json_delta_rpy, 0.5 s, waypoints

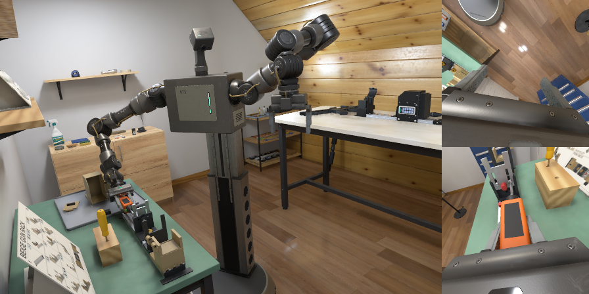R 455 -224 928, 45 78 -45, 87 -50 0, 43. L 353 512 1282, 0 0 -100, 0 100 0, 110. Base. Camera 1352 801 1527, -84 -47 -27, -47 88 -9

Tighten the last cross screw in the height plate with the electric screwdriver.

{"right": {"position": {"x": 2.2, "y": 4.6, "z": 1.7}, "rotation": {"roll": -0.1, "pitch": 0.0, "yaw": 0.2}, "grip": 0.30}, "left": {"position": {"x": 0.1, "y": 0.8, "z": -0.4}, "rotation": {"roll": -0.1, "pitch": 0.0, "yaw": 0.0}}, "base": {"forward": 0.0, "left": 0.0, "turn_left": 0.1}}
